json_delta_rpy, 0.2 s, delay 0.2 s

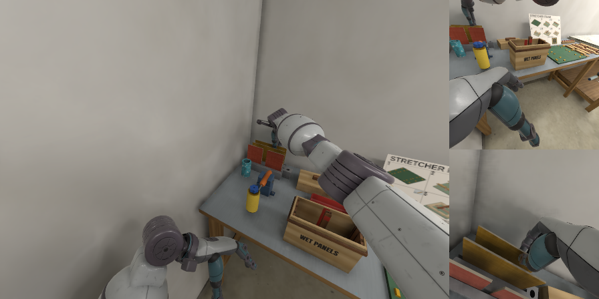R 1060 -245 157, 5 -2 -100, 86 -51 5, 0, tips 23 49 151, 30 68 151, 7 68 151. L 375 -11 98, -40 -41 -82, -78 62 7, 119, tips 21 14 152, 30 -130 154, 6 -130 154. Base. Camera 170 6 645, 86 6 -51, 7 -100 0

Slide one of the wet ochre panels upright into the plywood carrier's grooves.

{}
